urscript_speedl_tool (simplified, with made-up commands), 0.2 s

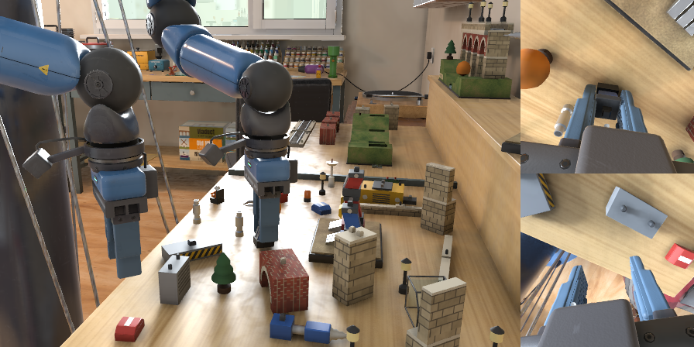R -175 289 592, 0 100 -1, 44 0 -90, 50. L 8 313 739, 0 100 0, 23 0 -97, 26. Base. Camera 1138, 0 29 96, 100 0 0

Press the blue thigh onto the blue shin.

right: speedl(in_tool([0.000, 0.000, 0.000, 0.00, 0.00, 0.00]), a=5)
right: rq_move(120)
left: speedl(in_tool([0.000, 0.000, 0.000, 0.00, 0.00, 0.00]), a=5)
left: rq_move(255)
set_base([0.000, 0.000, 0.00])
